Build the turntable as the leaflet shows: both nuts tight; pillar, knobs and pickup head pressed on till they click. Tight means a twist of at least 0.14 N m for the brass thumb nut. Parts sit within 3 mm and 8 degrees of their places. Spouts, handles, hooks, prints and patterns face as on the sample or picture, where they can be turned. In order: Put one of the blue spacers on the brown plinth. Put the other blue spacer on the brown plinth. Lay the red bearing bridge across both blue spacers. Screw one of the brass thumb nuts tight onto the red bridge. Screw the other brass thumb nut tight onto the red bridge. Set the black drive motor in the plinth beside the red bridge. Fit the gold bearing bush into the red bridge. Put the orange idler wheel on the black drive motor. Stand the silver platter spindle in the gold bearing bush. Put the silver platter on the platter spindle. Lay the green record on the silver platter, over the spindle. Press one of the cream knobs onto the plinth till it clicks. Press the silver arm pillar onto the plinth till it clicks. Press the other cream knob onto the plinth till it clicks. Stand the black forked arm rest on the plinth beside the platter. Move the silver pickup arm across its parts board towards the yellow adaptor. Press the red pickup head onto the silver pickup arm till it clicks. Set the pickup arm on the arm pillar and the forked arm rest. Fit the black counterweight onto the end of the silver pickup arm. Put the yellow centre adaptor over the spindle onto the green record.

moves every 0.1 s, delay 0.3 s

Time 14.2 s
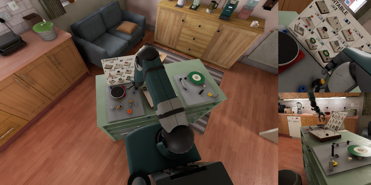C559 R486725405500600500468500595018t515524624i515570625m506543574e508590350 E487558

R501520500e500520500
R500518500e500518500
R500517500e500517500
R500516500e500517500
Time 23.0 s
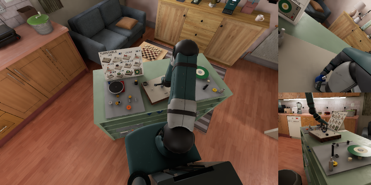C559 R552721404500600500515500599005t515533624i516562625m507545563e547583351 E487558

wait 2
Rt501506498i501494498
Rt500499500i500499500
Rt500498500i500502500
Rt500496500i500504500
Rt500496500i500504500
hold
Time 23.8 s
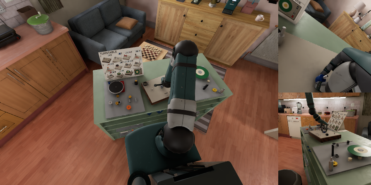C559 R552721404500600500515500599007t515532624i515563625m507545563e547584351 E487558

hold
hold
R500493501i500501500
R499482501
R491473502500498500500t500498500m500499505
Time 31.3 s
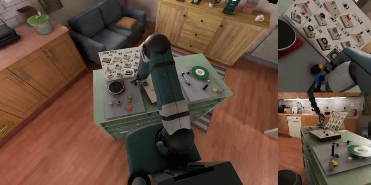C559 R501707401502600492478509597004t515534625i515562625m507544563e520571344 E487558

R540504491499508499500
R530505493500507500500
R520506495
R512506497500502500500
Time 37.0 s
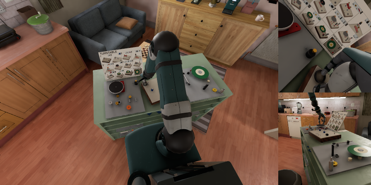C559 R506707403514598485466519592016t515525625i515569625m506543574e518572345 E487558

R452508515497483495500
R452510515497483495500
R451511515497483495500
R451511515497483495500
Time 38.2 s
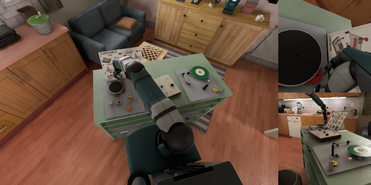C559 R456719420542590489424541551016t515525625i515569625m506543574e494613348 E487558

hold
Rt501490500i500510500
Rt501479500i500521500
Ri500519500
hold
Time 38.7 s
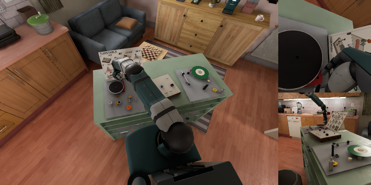C559 R455719420542590490424541550016t515525625i515569625m506543574e493613348 E487558

hold
hold
hold
hold
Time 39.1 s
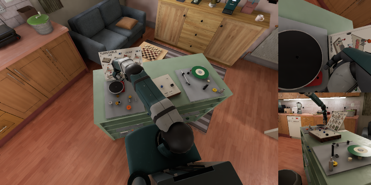C559 R455719420542590490424541550046t516505625i515589626m506543574e493613348 E487558

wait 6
R500502500
R500505500
R500509500
R500512500
R500513500
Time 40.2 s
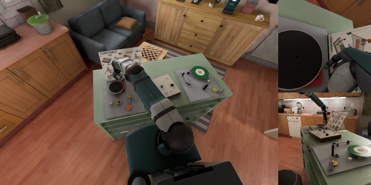C559 R455720420542590490424541550047t516504625i515589626m506543574e493614348 E487558

R500513500
R500511500
R501507499
R503504498
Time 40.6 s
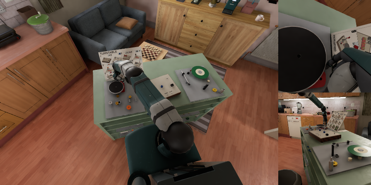C559 R455725420542590490424541550047t516504625i515589626m506543574e493620348 E487558

R507502497501501500500
R511501497
R514500497500502500500
R518500496499503500500
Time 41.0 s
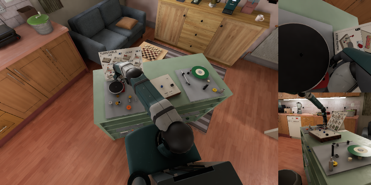C559 R456727419542590490424540551047t516504625i515589625m506543574e494620348 E487558

R522500495499503500500
R525500493500503500500
R526500492500503500500
R526500491499504500500i500499500
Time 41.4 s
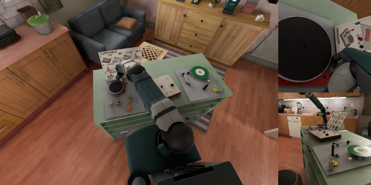C559 R464727417541590489426540554047t516504625i515590625m506543574e496613349 E487558

R525500490499503500500
R523500489500503500500
R521500489500503500500
R519500489
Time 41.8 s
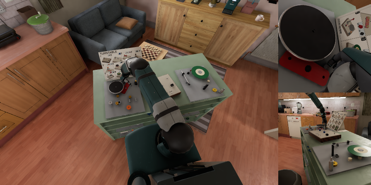C559 R474727413541590487429540557047t516504625i515589625m506543574e500604350 E487558

R516500491499502500500
R511500494
R505500497
R501500499500500500500
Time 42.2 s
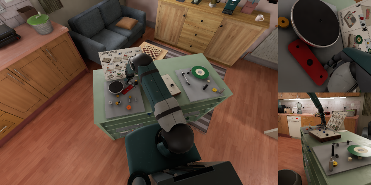C559 R482728409540590485431540560047t516504625i515589625m506543574e504599351 E487558

Ri500501500
hold
R499497500501500500500t500508500i500495500
R496492500503501502500i500495500
R493489498505503503500t500502500
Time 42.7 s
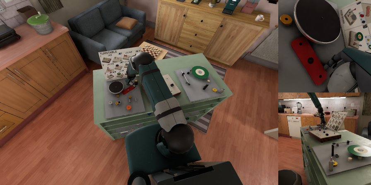C559 R483728408540590485431540560047t516504625i515589625m506543574e504598351 E487558

R491491495508505506500t500502500i500496500
R489494493510506508500t499499500i500498500
R489496491511506509500t500504500i501495500m500500499
R489498491510506509500t500498500i500499500m500501500
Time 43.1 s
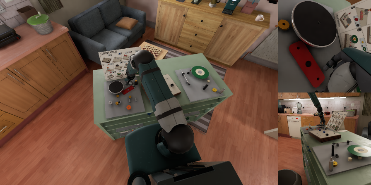C559 R480724407535593490432532566039t516509625i515584625m506543574e503593349 E487558

R490500492509506509500t500504500i500494500m500500499
R491502492508505508500t500501500i500501500m500500501
R493504494507504507500t500503500i500497500m501500500
R495506496506503505500t500500499i500503500m500500501
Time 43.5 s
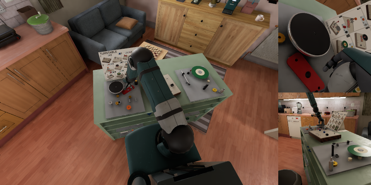C559 R475723404522598502436512576036t515511625i515580625m506544574e501589347 E487558

R498508498503502503500
R499507499502501502500
R500504500t500499500
R500502499500500500500
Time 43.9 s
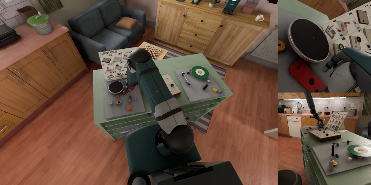C559 R473726402514599509439501579034t515513624i515580626m506543574e500591347 E487558

hold
hold
R502507501
R503514501
R503515501
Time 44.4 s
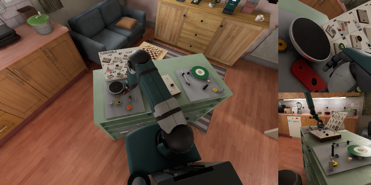C559 R473727402513599510439500579036t515512624i515581626m506543575e500592347 E487558

R502512501
R501506501500500500500
hold
Ri500502500
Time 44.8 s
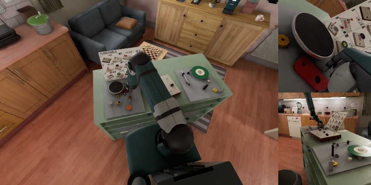C559 R474732403514599510439500579035t515512624i515581625m506543575e500597348 E487558

hold
Rt500505500i500496500
R501503500i500495500
R501502500
Rt500505500i500495500
R502501499500499499500i500495500
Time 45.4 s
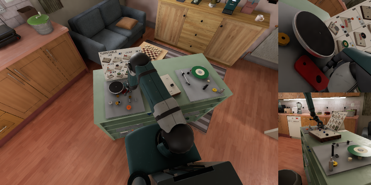C559 R473732403514599511439500579033t515513624i515580625m506543575e500597349 E487558

R505501497503495496500t500504500i500495500
R507502495505490494500t500504500i500495500
R506502495506490493500t500504500i500495500
R504502496505491494500t500503500i500495500
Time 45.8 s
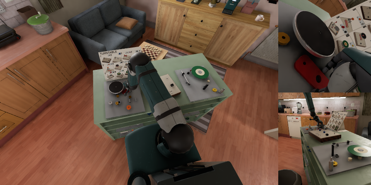C559 R474732403515598513437500577027t515518624i515575625m506543575e500597349 E487558

R503502497505491494500t500499500i500499500
R503502497505492495500t500503500i501495499m500500499
R502499498503495497500t500505499i501493498m500500497
R501495499t500506499i501492499
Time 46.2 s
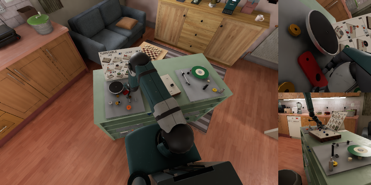C559 R476732402521595524426500567023t515521624i515573626m506543575e500597349 E487558

R500489500t500506499m500500497
R500487500t500505500i500496500m500500497
R500491500t500505499i500495499m500500497
Rt500500501i499499501m500500504
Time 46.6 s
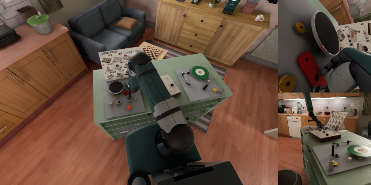C559 R477729401523593527423500564014t515525623i516566625m506543571e500594348 E487558

Rt500501501i500499501
Rt500501501i500499501
Rt500504500i500496500
Rt500505500i500495500
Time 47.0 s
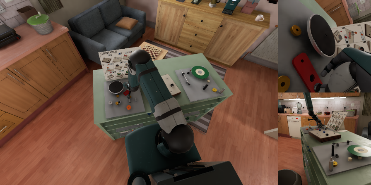C559 R477727401523593527423500564011t515528624i515565625m506543573e500592347 E487558

Ri500495500
Rt500504500i501495500
Rt500504500i501495500
Rt500504500i501495500
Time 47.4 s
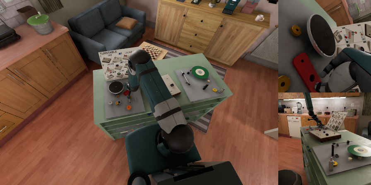C559 R477727401523593527423500564004t515532624i516560626m506543574e500592347 E487558

Rt499504500i500495500
Rt499504500i500495500
R500496500500501500500t500491500i499508500
R501487499499502502500t500479500i498526500
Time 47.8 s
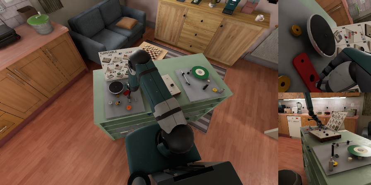C559 R477727401523593527423500564000t515537624i517554626m506543574e500592347 E487558

R502479498497505503500
R502472498496509506500i499516499
R503470497495511507500i500504499
R504470497494512508500
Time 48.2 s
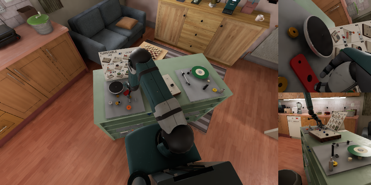C559 R477722401522594525426500567021t515522625i515572626m506543574e501588346 E487558

R504471497493513508500
R504471497494513508500
R504473497494513508500
R504476496494512507500
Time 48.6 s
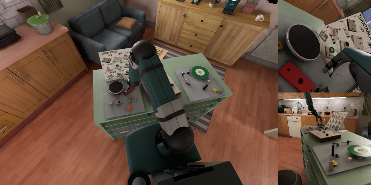C559 R478709399514598513439498579028t515517624i515576625m506543574e504576342 E487558

R503480497495510506500
R503485498496509505500
R502491499497507504500
R502498499498505503500
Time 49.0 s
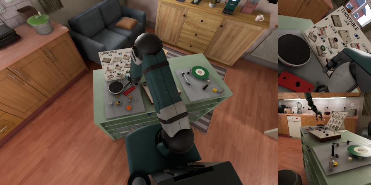C559 R479699397505600504454499589028t515517624i515576625m506543574e507567337 E487558

R501502499
hold
hold
hold
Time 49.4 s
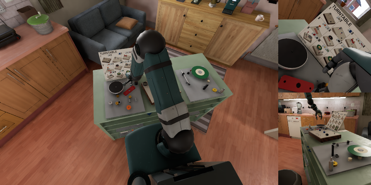C559 R480697396500600500462500592028t515517624i515576625m506543574e508565336 E487558

E503500
E514500
E532500
E555501
E579501
E603501
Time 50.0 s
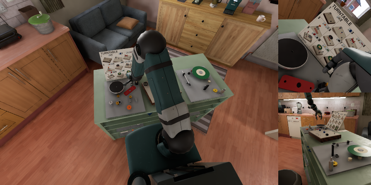C559 R484697397500600500464500593028t515517624i515576625m506543574e511565336 E489558

E624501
E642501
E657502
E669502
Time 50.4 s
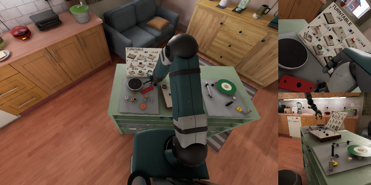C559 R541697392500600500498500600028t515517624i515576625m506543574e546565326 E509559

E677502
E681502
E682502
E679502
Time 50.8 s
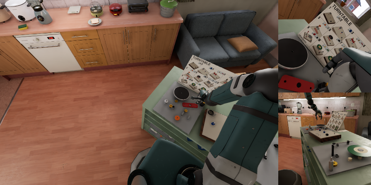C560 R631697330500600500562500579028t515517624i515576625m506543574e593565276 E548559

E671502
E661502
E646501
E629501
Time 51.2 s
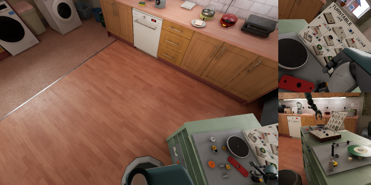C560 R660697209500600500599500512028t515517624i515576625m506543574e595565197 E593559

E609501
E586501
E561501
E536500
